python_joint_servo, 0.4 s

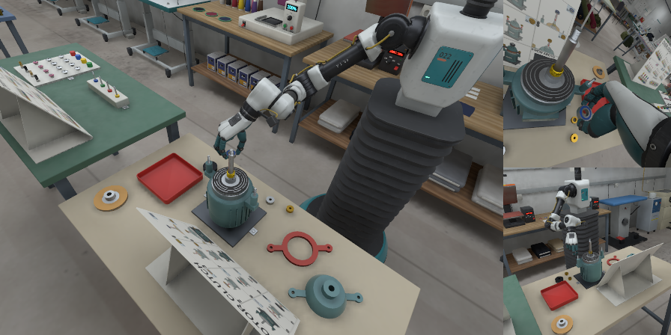R joints 10 43 102 18 -81 46, 469 -500 192, 1 0 -100, 77 -64 0, 27, tips 16 25 124, 24 67 125, 7 68 125, -10 43 56, -22 42 51. Torso joints 374. Base. Camera 1012 -185 770, -64 -28 -71, -47 88 8
arm.servo_j([0.178, 0.751, 1.777, 0.310, -1.422, 0.802])
arm.gripper.move(0.027)
arm.move_thumb(0.016, 0.025, 0.124)
arm.move_index(0.024, 0.067, 0.125)
arm.move_middle(0.007, 0.068, 0.125)
arm.move_ring(-0.010, 0.043, 0.056)
arm.move_little(-0.022, 0.042, 0.051)
torso.move(0.374)
base.move(0.000, 0.000, 0.000)

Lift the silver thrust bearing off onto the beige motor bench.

arm.servo_j([0.058, 0.476, 1.640, -0.093, -1.350, 1.088])
arm.gripper.move(0.012)
arm.move_thumb(0.016, 0.035, 0.122)
arm.move_index(0.023, 0.063, 0.125)
arm.move_middle(0.006, 0.063, 0.123)
arm.move_ring(-0.011, 0.043, 0.056)
